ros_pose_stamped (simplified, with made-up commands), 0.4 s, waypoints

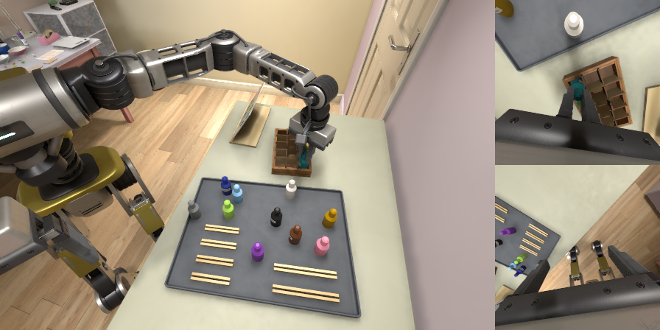R 403 16 267, 0 0 -100, 0 -100 0, 110. L 356 585 72, -1 1 -100, -99 -14 1, 14. Base. Camera 623 184 560, -54 38 -75, 62 79 -4
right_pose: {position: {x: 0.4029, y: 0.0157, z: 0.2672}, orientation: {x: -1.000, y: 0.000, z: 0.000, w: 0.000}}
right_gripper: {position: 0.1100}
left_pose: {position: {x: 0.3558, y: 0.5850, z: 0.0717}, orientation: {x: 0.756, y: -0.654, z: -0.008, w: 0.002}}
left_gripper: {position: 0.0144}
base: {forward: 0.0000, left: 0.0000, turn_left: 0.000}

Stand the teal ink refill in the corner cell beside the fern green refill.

right_pose: {position: {x: 0.4030, y: 0.0156, z: 0.2671}, orientation: {x: -1.000, y: 0.000, z: 0.000, w: 0.000}}
left_pose: {position: {x: 0.3557, y: 0.5852, z: 0.0679}, orientation: {x: 0.756, y: -0.654, z: -0.007, w: 0.002}}
left_gripper: {position: 0.0265}
base: {forward: 0.0001, left: 0.0000, turn_left: 0.000}
